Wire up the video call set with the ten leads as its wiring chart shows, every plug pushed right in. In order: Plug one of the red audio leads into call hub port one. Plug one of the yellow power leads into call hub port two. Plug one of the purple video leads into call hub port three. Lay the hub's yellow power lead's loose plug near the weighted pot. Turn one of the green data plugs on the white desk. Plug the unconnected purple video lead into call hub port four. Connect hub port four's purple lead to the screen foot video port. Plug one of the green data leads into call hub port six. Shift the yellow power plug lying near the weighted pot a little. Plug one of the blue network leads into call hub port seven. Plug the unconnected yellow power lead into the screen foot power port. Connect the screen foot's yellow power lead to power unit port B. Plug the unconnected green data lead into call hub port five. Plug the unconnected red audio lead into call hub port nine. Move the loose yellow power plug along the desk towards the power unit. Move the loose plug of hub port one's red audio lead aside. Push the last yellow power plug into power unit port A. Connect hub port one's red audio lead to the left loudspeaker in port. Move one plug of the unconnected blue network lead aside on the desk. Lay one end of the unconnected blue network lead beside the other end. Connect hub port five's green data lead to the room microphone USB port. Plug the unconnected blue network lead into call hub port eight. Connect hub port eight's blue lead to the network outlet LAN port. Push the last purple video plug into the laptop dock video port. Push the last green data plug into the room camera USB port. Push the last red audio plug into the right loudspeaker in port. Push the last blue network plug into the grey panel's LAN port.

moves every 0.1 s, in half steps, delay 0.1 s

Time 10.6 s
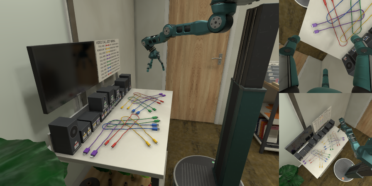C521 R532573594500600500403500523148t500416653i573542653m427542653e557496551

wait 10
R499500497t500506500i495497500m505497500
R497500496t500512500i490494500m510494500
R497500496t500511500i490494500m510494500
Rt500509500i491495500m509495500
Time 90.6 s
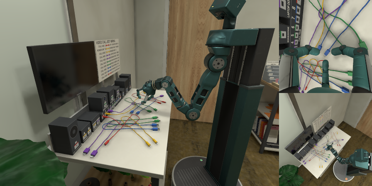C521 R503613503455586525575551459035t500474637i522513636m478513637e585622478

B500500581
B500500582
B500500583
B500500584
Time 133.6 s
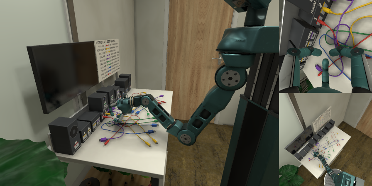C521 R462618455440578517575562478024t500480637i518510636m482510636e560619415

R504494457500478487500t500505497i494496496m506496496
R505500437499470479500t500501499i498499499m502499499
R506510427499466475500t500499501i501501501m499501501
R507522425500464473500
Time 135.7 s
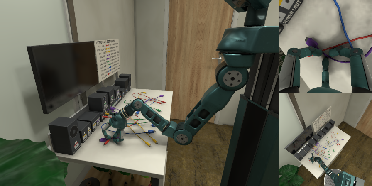C521 R463635426466594493592535519021t500481637i516509636m484509636e554616413

Rt500503500i498499501m502499501
Rt500505500i496498501m504498501
Rt500505500i496498500
Rt500505500i496497500m504498500
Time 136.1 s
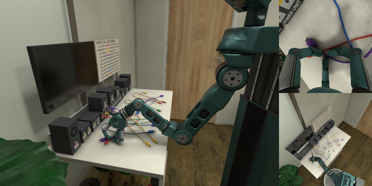C521 R463635426466594493592535519016t500484637i514508636m486508636e554617413

R500504500t500504500i496497500m504497500
R500504500t500504500i496498500m504498500
Rt500505500i496498500m504498500
Rt500500499i496497500m504497500
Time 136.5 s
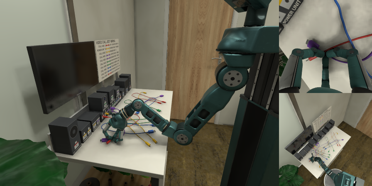C521 R463635426466594493592535519006t500488637i509505637m490506637e554617413

Ri495497500m504497500
Rm505497500
Ri499499499m503498499
Rt500505498i492496494m507496494
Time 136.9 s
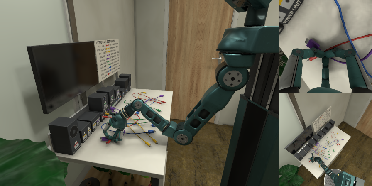C521 R463635426466594493592535519002t500489636i507504638m493504638e554617413

Rt500510494i486492487m513492487
Rt500512492i482489483m518490483
Ri481489483
Rt500510493
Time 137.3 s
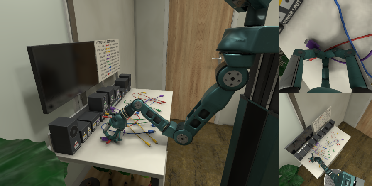C521 R463635426466594493592535519000t500493635i507504637m493504637e554617413

Ri481489483
Rt500510492m519489483
hold
hold
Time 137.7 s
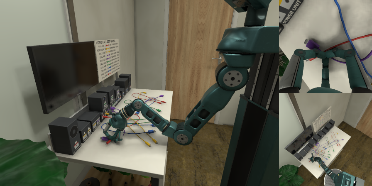C521 R463635426466594493592535519000t500493635i507504637m493504637e554617413

hold
R500498500
R503492499
R509482496500498500500
R518474491
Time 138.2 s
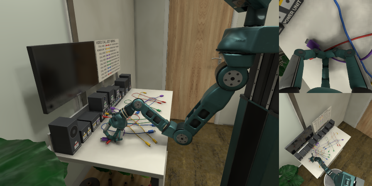C521 R463634426466594493592535519000t500493635i507504638m493504637e553616413

R531474484500496500500
R540478480500492500500
R541484476500486500500
R539488473500482500500
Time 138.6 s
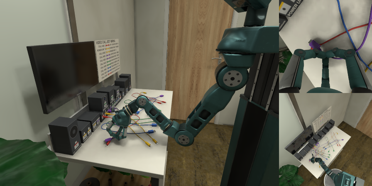C521 R469629423466594492591535522000t500493635i507504638m493504637e556618412

R534496473500476500500
R532502476500472500500
R532508490501474498500
R536516505499480497500
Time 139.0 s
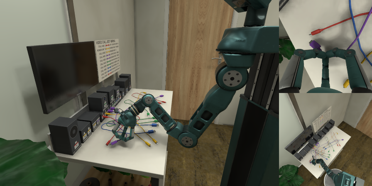C521 R477628417467594487585535538000t500493635i507504638m493504637e560619411

R537524515498486499500
R536526518500488500500
R526522515500492500500
R515516510
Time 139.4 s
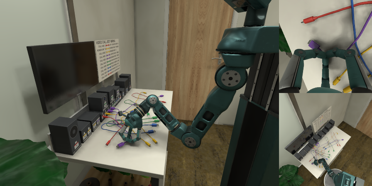C521 R485632419470594483580535548000t500493635i507504638m493504637e565621412

R507510504
hold
hold
hold
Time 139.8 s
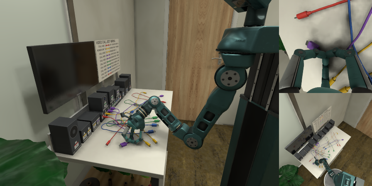C521 R487634420470594482580535549000t500493635i507504638m493504637e567622412

hold
Rt500508493i483490484m517490485
Rt500500497i493496492m507496492
Rt500491501i505503497m495503498
Rt500488502i509505499m491505499
Ri510506500m489506501
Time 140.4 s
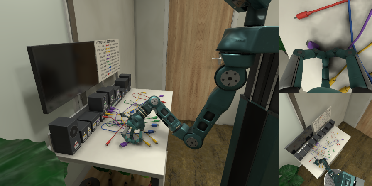C521 R487634420470594482580535549001t500491634i508505636m493504636e567622412

Ri506504501m493504501
Rt500499500
Rm500500501
Rm501500500
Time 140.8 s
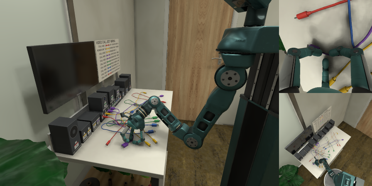C521 R487634420470594482580535549022t500481637i517510636m483510636e567622412

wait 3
R500494500
R500484500
R504472502
R508458506
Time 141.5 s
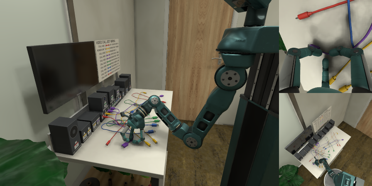C521 R487633420470594482580535549021t500481637i517510636m484509636e566621412

R512456508
R511462505
R507474504
R504488502
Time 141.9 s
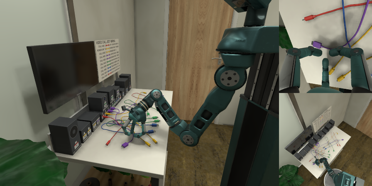C521 R489624421470594482580535549021t500481637i517510636m484509636e563620415

hold
hold
hold
R498502499496496503500
R496504498495490506500
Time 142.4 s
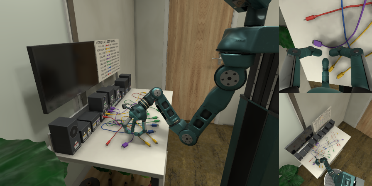C521 R490623422470594482580535549021t500481637i517510636m484509636e562620416

R493508496490482511500
R489510495485476517500
R488512496483474520500
R488512496483474520500
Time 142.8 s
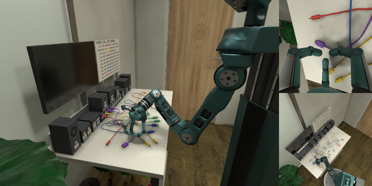C521 R488624420466589471570545556021t500481637i517510636m484509636e564620417

R491508495487480516500
R495504497493488510500
R498502499
hold
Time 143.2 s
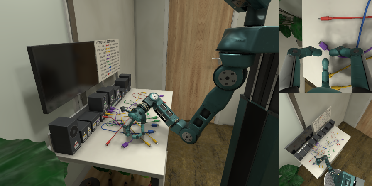C521 R486626419461581457555558560021t500481637i517510636m484509636e564620419

R500500500500500500500
hold
R498502499
R493510492
R488518485
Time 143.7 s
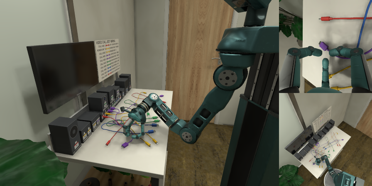C521 R486626419461581457554558560021t500481637i517510636m484509636e564619419

R485526481
R487530482
R492526489
R497518496t500503500i498499500m502499500
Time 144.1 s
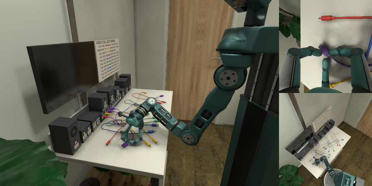C521 R483632415461581457554558560021t500481637i517510636m484509636e565620416

R500510500t500505500i496498500m504498500
R500504500t500505500m504498500
R498504499t500504500i496498500m504498500
R496504498t500504500i496498500m504498500
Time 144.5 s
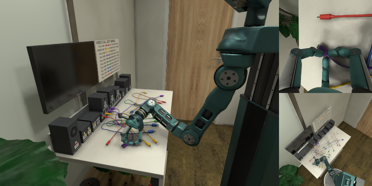C521 R483633415461581457554558560013t500486637i514508636m487507636e565620416

R496504495t500504500i496498500m504498500
Rt500505500i496498500m504498500
R497504496t500500499i501500500m504498500
R497504496t500500499i499499499m501499499
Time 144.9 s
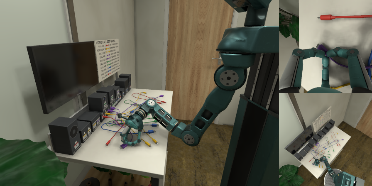C521 R482633415460581457554558560006t500489637i511506637m490506637e565620416

Rt500503497i495497495m504497496
Ri494496496
Rm505497496
Ri493496495m506497496
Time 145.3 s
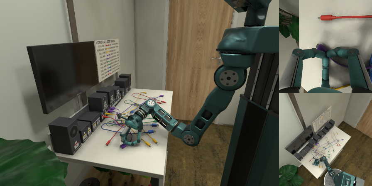C521 R482634414460581457554558560005t500491635i511506637m491505636e565621415

Rt500503499i494496496m506497496
Ri493496495m507496495
R498498499t500503498i492495494m508496494
R498490499t500503499i491495494m509495494
R499474502t500504498i490494493m509495493
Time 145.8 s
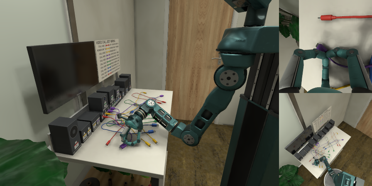C521 R482633414461581457554558560002t500493633i509505636m491505636e565620415

R500458504500502500500m510494492
R493452514500512500500t500505497i489493491m511494491
R483456529500524500500i488493491m512493491
R475466545499536502500t500506496i487493490m513493490
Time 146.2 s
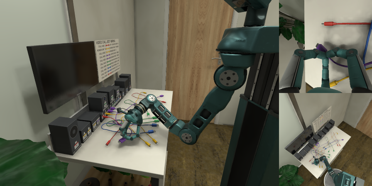C521 R480625417458581460558558557001t500494634i509505636m491505636e563619417

R469476561498546504500i487492489m513492489
R465484568498552504500
R463492569500554504500t500507495i485492488m515491488
R462500566500554504500
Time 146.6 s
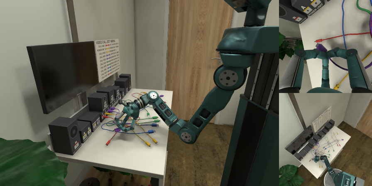C521 R473620431445580476573560533001t500494634i509505637m491505637e563619418

R462506566501554503500t500508494i484491486m516491486
R462512566501552503500
R462520566500552504500t500509493i483490484m517490484
R458524560500548504500
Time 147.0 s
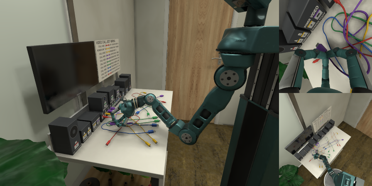C521 R464621446438579499579562502001t500494634i509505637m491505637e562619417

R455524549501538503500
R451522534502524501500
R451520522
R458516512502504501500
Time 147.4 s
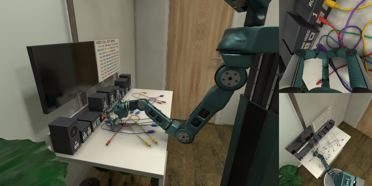C521 R454626456439578513576563483001t500494634i509505637m491505637e558618416

R470510505
R483504503500500500500
hold
hold
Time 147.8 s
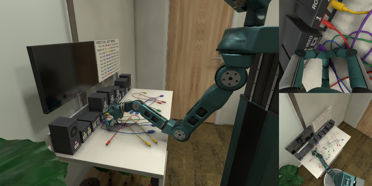C521 R449628458439578514576563482001t500494634i509505637m491505637e553615418

hold
R494498504506494501500
R486496506511488501500
R487496504507490499500
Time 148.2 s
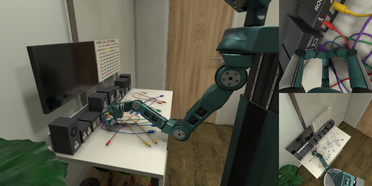C521 R448628458438577514576564487001t500494634i509505637m491505637e553615418

R492500503
R496502500
R495504497
R495504497
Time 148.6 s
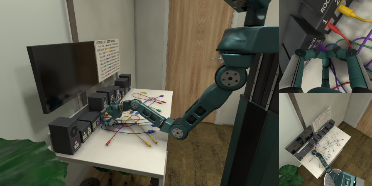C521 R446628459438577514577563490001t500494634i509505637m491505637e551614419

R494504499
R493502501
R492498503
hold
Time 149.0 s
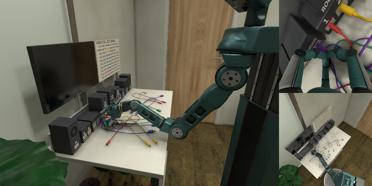C521 R445628459438577514577563490001t500494634i509505637m491505637e550613419

hold
hold
R495498502t500511492i481489482m520489482
R495496502i480489481m520488481
hold
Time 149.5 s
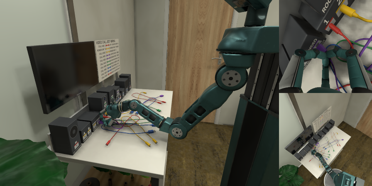C521 R445628459438577514577563490001t500494634i509505637m491505637e550613420

R490498502t500512491
R487498503
R485498503
R482498504
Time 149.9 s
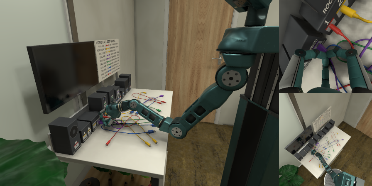C521 R444628459438578514577563490001t500495634i509505637m491505637e549613420

R480498503
R478498504
R480500503
R482496504501500503500
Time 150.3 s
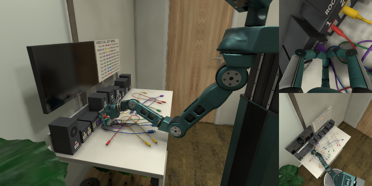C521 R443628459439578514577563490001t500495633i509505637m491505637e548612420

hold
hold
R489498503t500509493i482490483m518489483
R497498501t500500498i491495491m509495491
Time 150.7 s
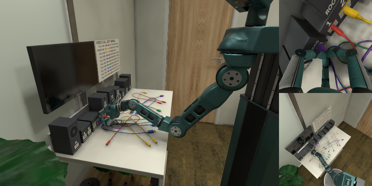C521 R443628459438578514577563491001t500495633i509505637m491505637e548612420

R497498501t500490502i503502498m497502498
Rt500487504i507504500m493504500
Rt500488503i508505501m491505501
Rt500493502
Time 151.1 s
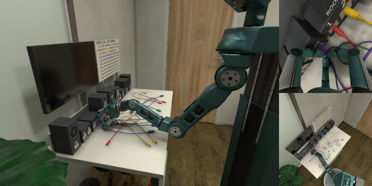C521 R442628459438577514577564491014t500485636i513508636m487507636e548612420

Rt500498500i502501500m498501500
hold
R505494498
R511488497
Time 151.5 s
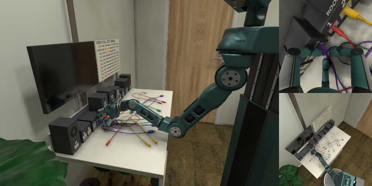C521 R443627459438577514577564491022t500481636i517510636m483510636e548612420

R525476495
R540464491
R555454485
R565452477500496500500
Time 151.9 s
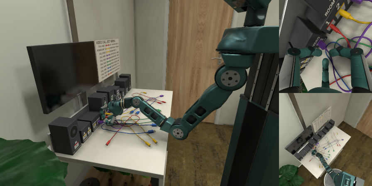C521 R449621458438577514576564491022t500481637i517510636m484510636e551614419

R564458458501484498500
R555468436499472497500
R545478417499460497500
R537486405501452498500
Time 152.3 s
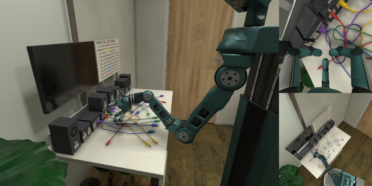C521 R462613446437577505577563502022t500481637i517510636m484510636e558618417

R533490400502450496500
R532490397500448496500
R532492397499446497500
R532492397499446497500
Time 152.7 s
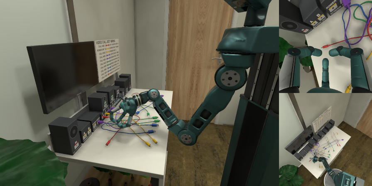C521 R470610424440578483572562531022t500481637i517510636m484509636e561619415

R533494396499448497500
R533494396499448497500
R534496394499446497500
R532496393499446497500
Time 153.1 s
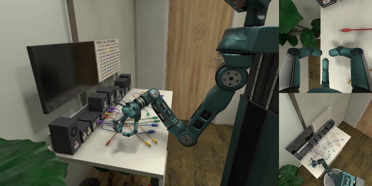C521 R478609401452579463556560557022t500481637i517510636m484510636e560619413

R531496395502446496500
R531498395502446496500
R531500395499448497500
R530500396499448497500
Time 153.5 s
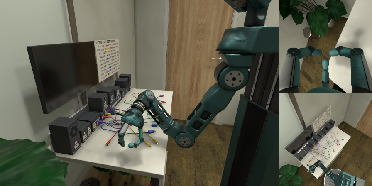C521 R485609377472581449531558575022t500481637i517510636m484510636e554618409

R530500396499448497500
R530502396499450497500
R531504395499450497500
R531504395499448497500
